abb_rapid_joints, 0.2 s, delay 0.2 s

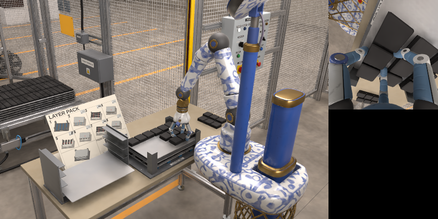R joints 9 21 18 135 -15 25 20, 376 41 886, 0 0 -100, 100 3 0, 56, tips 0 -44 147, 28 18 145, -27 17 145. Torso joints 555. Base. Camera -696 1166 1773, 66 -62 -43, -68 -74 1
MoveAbsJ [8.9,21.4,17.7,135.5,-15.0,24.6,19.6], vmax, fine, tool0;
g_MoveTo 56.5;
Set_thumb [0.0,-43.8,146.6];
Set_index [27.5,18.1,145.2];
Set_middle [-26.9,17.4,145.4];
Set_torso [554.8];
Set_base [0.0,0.0,0.0];

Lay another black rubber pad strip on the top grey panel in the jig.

MoveAbsJ [8.1,22.2,16.8,135.8,-15.8,23.4,20.4], vmax, fine, tool0;
g_MoveTo 42.3;
Set_thumb [0.0,-38.7,145.5];
Set_index [26.2,15.7,144.9];
Set_middle [-26.3,14.9,144.9];
Set_base [0.0,-0.1,0.0];
